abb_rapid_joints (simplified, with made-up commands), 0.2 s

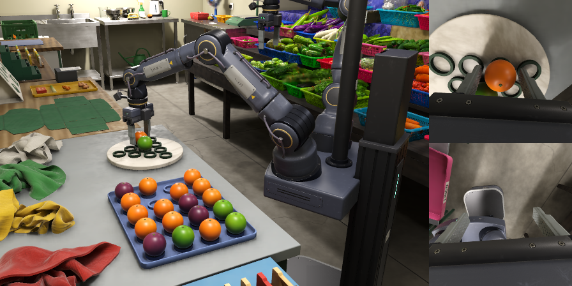R joints -2 6 19 78 -21 104 17, 385 -226 330, 0 0 -100, 0 -100 0, 110. L joints -3 46 -22 64 -4 68 -8, 590 320 46, 0 0 -100, 3 -100 0, 64. Torso joints 462. Base. Camera -442 1309 586, 54 -76 -37, -81 -58 0
T_ROB_R: MoveAbsJ [-2.2,5.6,18.9,77.6,-21.1,103.7,17.4], v10, fine, tool0;
T_ROB_R: g_MoveTo 110.0;
T_ROB_L: MoveAbsJ [-3.4,46.2,-22.1,63.9,-4.2,67.9,-8.4], v10, fine, tool0;
T_ROB_L: g_MoveTo 64.0;
Set_torso [462.1];
Set_base [0.0,0.0,0.0];

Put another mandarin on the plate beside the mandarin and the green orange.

T_ROB_L: MoveAbsJ [-3.5,45.9,-22.2,63.7,-4.2,68.4,-8.4], v30, fine, tool0;
Set_base [0.1,-0.1,0.0];
